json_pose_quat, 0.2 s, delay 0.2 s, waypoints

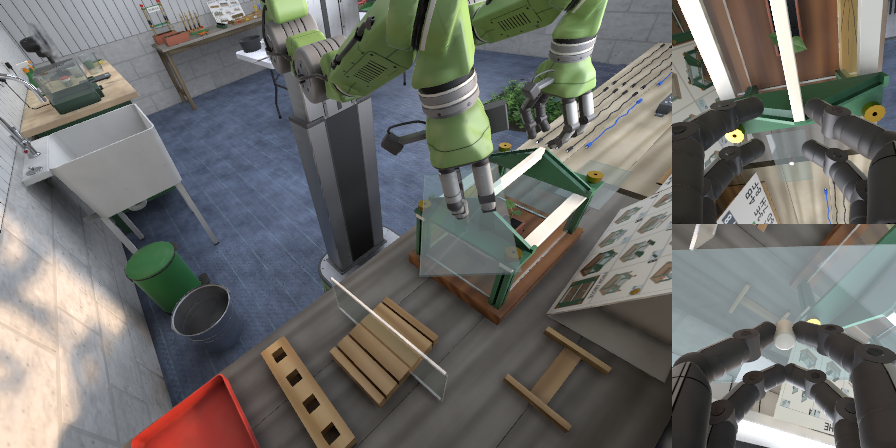R 577 -248 357, 21 17 -96, -63 78 0, 9, tips 18 -12 146, 18 14 146, -18 5 145, -18 -5 145. L 528 84 297, 3 9 -100, -97 22 -1, 30, tips 18 23 146, 18 -23 146, -18 -23 146, -18 23 146. Base. Camera 753 -567 661, -64 36 -68, 61 78 -17
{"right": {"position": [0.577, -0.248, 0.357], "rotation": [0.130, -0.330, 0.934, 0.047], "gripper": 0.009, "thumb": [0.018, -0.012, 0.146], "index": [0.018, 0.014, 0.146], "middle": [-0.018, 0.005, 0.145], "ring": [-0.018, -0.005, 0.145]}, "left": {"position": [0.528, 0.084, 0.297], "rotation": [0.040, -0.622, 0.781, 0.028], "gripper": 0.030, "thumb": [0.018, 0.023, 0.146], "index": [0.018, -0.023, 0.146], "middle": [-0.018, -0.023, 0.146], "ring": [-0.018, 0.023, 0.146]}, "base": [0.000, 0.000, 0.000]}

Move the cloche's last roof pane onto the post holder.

{"right": {"position": [0.558, -0.353, 0.321], "rotation": [0.079, -0.467, 0.880, 0.040], "gripper": 0.000, "thumb": [0.018, 0.004, 0.139], "index": [0.018, -0.010, 0.135], "middle": [-0.018, -0.015, 0.134], "ring": [-0.018, 0.016, 0.133]}, "left": {"position": [0.517, 0.006, 0.284], "rotation": [0.004, -0.699, 0.715, 0.005], "gripper": 0.029}, "base": [0.000, 0.001, 0.000]}
